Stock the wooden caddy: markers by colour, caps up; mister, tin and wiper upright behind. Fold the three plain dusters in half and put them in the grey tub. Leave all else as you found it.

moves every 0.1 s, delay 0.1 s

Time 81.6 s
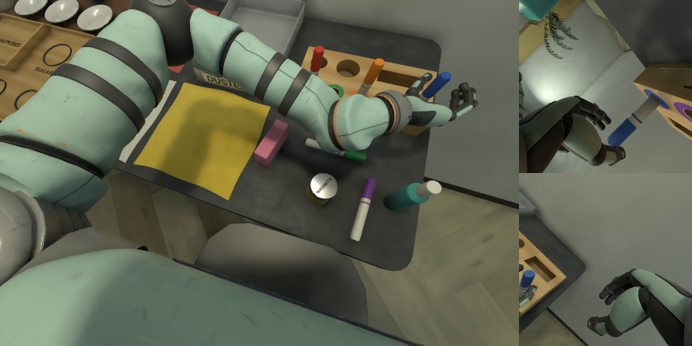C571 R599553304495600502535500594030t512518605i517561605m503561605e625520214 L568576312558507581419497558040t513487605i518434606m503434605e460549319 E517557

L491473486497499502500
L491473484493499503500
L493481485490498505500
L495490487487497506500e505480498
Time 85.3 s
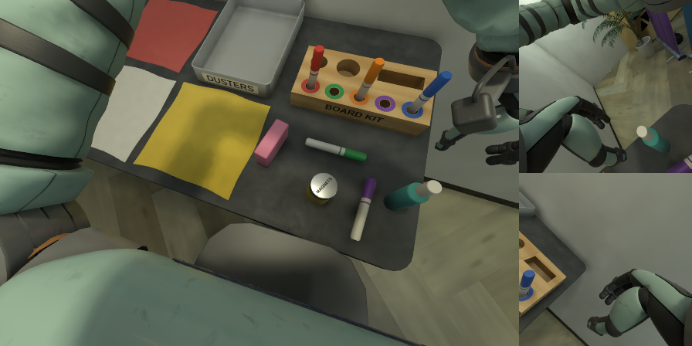C571 R599553303495600502535500594030t512518605i517561605m503561605e625520214 L557563277500600500405500530043t513489605i518432606m503433605e468517314 E517557

R499499500e500494501 Le499497498
Re500492501 Le499497498
Re500492501 L498500499e499498498
Re500490501 Le499496497
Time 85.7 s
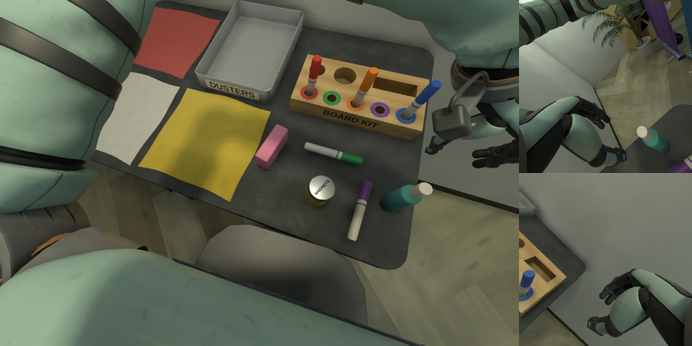C570 R599558306495600502535500594030t512518605i517561605m503561605e625522216 L558568279500600500405500530043t513489605i518432606m503433605e469520316 E517557

R499500500e500489501 L499500500e500495496
Re499488501 Le500495496
Re499489501 Le499496496
Re500489501 Le499495495
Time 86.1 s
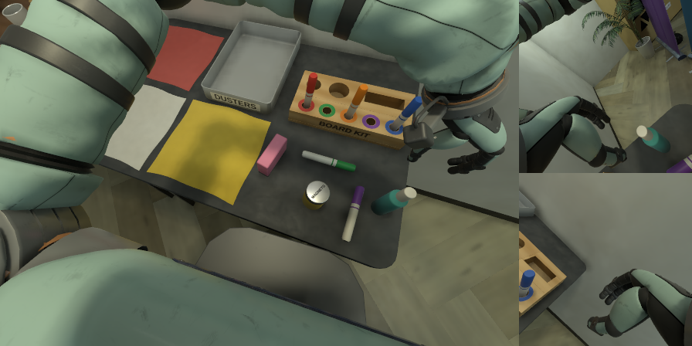C568 R601566310495600502535500594030t512518605i517561605m503561605e626525220 L559576284500600500405500530043t513489605i518432606m503433605e470526318 E517557

Re499487501 Le499493494
Re499487501 Le500493494
Re499489502 Le500494494
R499499499e499489502 Le500494494
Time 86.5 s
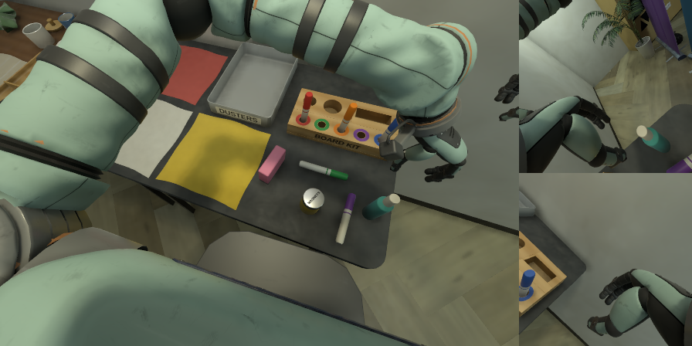C565 R603578315495600502535500594030t512518605i517561605m503561605e628531225 L561587289500600500405500530043t513489605i518432606m503433605e471533321 E517557

Re499489502 Le500494494
Re499490502 Le500495494
Re498489502 Le500494494
R498498499e498490502 Le500494494
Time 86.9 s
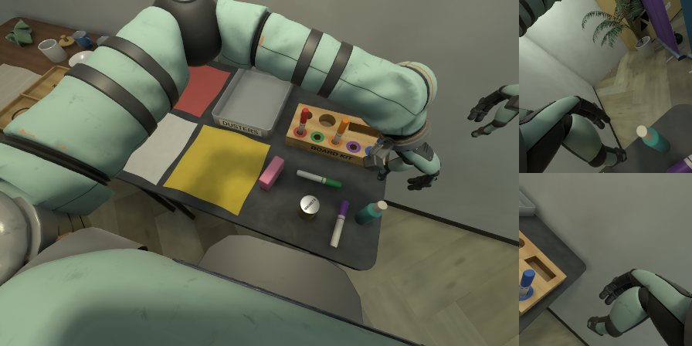C563 R604588320495600502535500594030t512518605i517561605m503561605e628536229 L562598293500600500405500531043t513489605i518432606m503433605e472540323 E517557

Re498491502 L499498499e500494494
Re498491503 Le500494494
R499498499e498491502 Le500495494
Re498493502 L498498499e500496495
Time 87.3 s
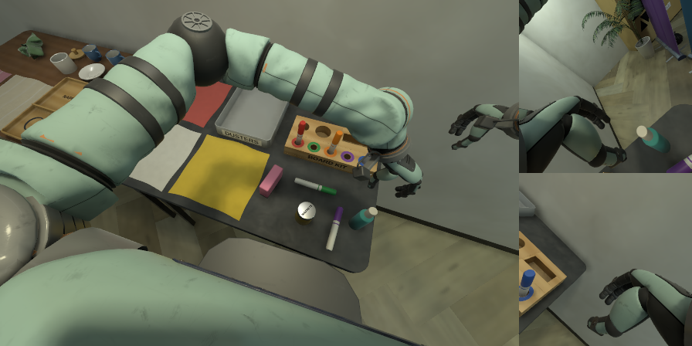C562 R605596323495600502536500593030t512518605i517561605m503561605e629539233 L564606297500600500405500531043t513489605i518432606m503433605e473545324 E517557

Re499495502 L498498499e500497496
R498498499 Le501498497
hold
R499497500 L499497499
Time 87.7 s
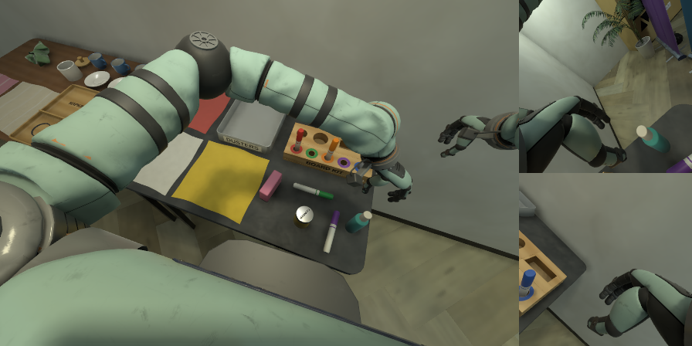C561 R606603325495600502536500593030t512518605i517561605m503561605e629543235 L564613299500600500405500531043t513489605i518432606m503433605e474550324 E517557

hold
hold
hold
L498502495
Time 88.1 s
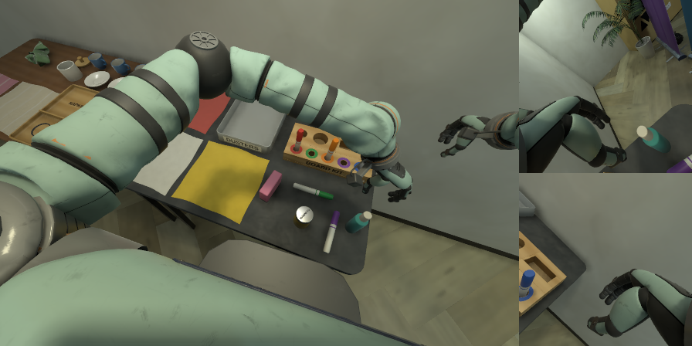C561 R606603325495600502536500593030t512518605i517561605m503561605e629543235 L564612299500600500405500531043t513489605i518432606m503433605e474550324 E517557

L497507491
L497511488
L497515486
L497517486
